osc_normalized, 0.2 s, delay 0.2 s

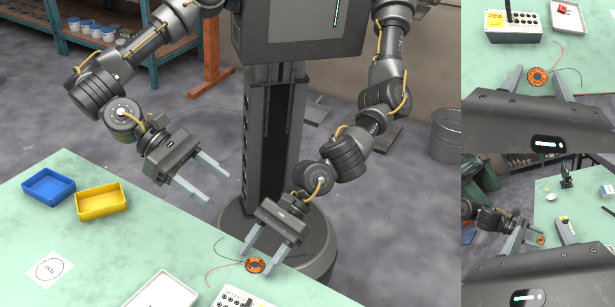R 606 -330 204, 59 70 -39, 77 -64 0, 64. L 639 -248 15, 43 -66 -61, -84 -55 0, 60. Camera 1167 -399 715, -78 14 -61, 18 98 0

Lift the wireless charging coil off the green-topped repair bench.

[0.000, 0.000, 0.000, 0.000, 0.000, 0.000, -0.16, 0.000, -0.003, 0.000, 0.000, 0.000, 0.000, 0.35]
